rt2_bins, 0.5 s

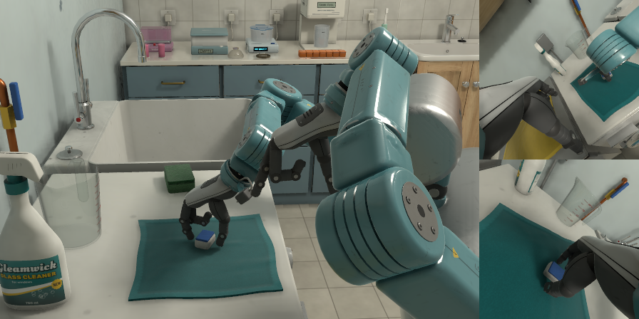R 548 -173 23, 0 0 -100, 91 -41 0, 30, tips 15 16 124, 15 78 125, 6 44 75. L 410 8 218, 0 0 -100, -100 0 0, 72, tips 15 12 123, 16 -105 124, 6 -44 74. Camera 537 678 567, -6 -91 -41, -100 6 0

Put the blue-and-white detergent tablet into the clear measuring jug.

0 128 128 128 128 128 128 255 128 140 128 128 116 128 128 128 128 128 128 128 128 128 128 64 128 128 128 128 128 128 128 128 128
